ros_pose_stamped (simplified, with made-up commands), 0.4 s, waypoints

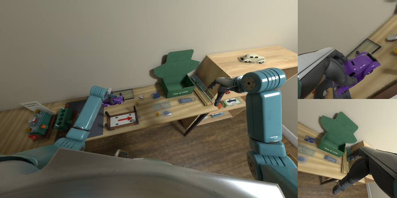R 473 -277 1112, 0 0 -100, 100 0 0, 96, tips 15 -12 123, 21 106 124, 4 106 125. L 501 343 921, 0 0 -100, -92 -39 0, 44, tips 15 -13 124, 21 -72 125, 4 -71 125. Base. Head 8 53. Camera 100 10 1511, 60 8 -80, 14 -99 0
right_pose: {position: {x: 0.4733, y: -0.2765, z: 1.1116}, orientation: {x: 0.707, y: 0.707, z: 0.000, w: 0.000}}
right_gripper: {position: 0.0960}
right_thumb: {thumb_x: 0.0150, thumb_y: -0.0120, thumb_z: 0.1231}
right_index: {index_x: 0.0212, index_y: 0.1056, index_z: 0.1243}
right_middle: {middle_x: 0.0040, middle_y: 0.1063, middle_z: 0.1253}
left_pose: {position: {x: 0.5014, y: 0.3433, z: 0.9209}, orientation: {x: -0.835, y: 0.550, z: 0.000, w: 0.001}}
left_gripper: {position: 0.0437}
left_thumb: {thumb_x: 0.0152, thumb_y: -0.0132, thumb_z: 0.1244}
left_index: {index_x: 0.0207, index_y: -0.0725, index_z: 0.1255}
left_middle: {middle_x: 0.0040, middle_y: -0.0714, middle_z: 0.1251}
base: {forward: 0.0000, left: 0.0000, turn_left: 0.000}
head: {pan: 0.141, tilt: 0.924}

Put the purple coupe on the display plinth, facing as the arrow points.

right_pose: {position: {x: 0.4731, y: -0.2765, z: 1.1117}, orientation: {x: 0.707, y: 0.707, z: 0.000, w: 0.000}}
left_pose: {position: {x: 0.4925, y: 0.3356, z: 0.9560}, orientation: {x: -0.752, y: 0.660, z: -0.004, w: 0.000}}
left_gripper: {position: 0.0291}
left_thumb: {thumb_x: 0.0163, thumb_y: -0.0305, thumb_z: 0.1217}
left_index: {index_x: 0.0203, index_y: -0.0611, index_z: 0.1233}
left_middle: {middle_x: 0.0043, middle_y: -0.0661, middle_z: 0.1235}
